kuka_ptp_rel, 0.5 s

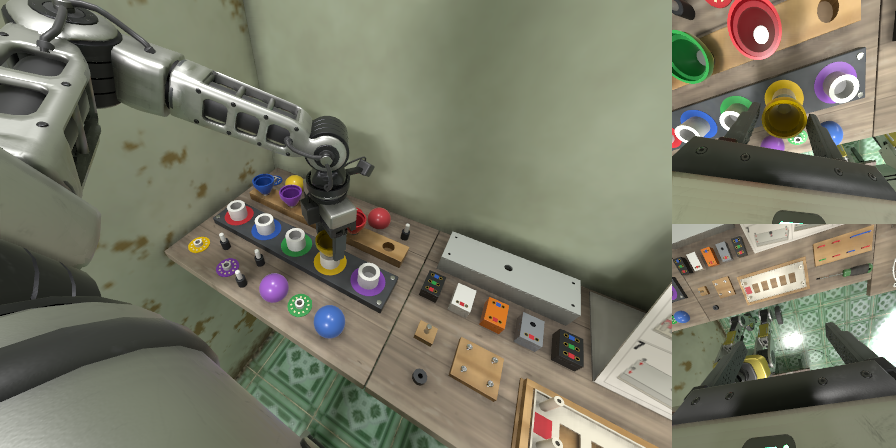R joints 12 124 21 121 -43 98 -143, 265 -305 1211, 0 0 -100, 0 -100 0, 110. L joints 105 55 -124 114 -90 67 -153, 393 245 907, 0 0 -100, -49 -87 0, 65. Torso joints 438. Base. Head 33 46. Camera 108 44 1312, 58 38 -72, 55 -84 0

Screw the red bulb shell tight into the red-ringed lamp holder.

R: PTP_REL {A1 0.06, A2 -0.03, A3 -0.03, A4 0.02, A5 0.00, A6 0.02, A7 0.01}
L: PTP_REL {A1 1.89, A2 0.73, A3 1.06, A4 0.59, A5 1.71, A6 2.15, A7 5.32}
L: GRIP(64.6)
